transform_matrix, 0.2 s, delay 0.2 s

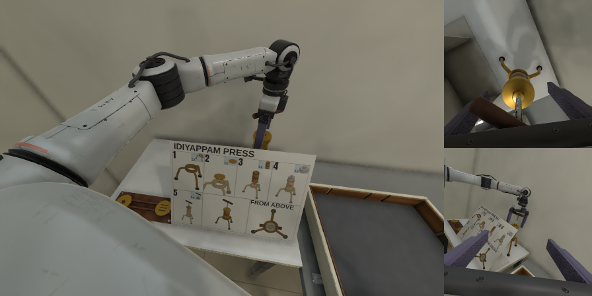R 328 -312 1178, 49 86 -15, 87 -47 17, 128. L 584 120 1008, 0 0 -100, 100 9 0, 128. Base. Head 30 45. Camera 141 40 1363, 62 35 -70, 49 -87 0
right matrix: -0.079 0.866 0.494 0.328 0.215 -0.469 0.856 -0.312 0.973 0.174 -0.149 1.178; gripper: 0.128
left matrix: -0.086 0.996 0.000 0.584 0.996 0.086 0.001 0.120 0.001 0.000 -1.000 1.008; gripper: 0.128
base: 0.000 0.000 0.000
head: 0.518 0.779

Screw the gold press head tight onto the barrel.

left matrix: -0.545 0.839 0.000 0.583 0.839 0.545 0.002 0.120 0.001 0.001 -1.000 1.009; gripper: 0.065
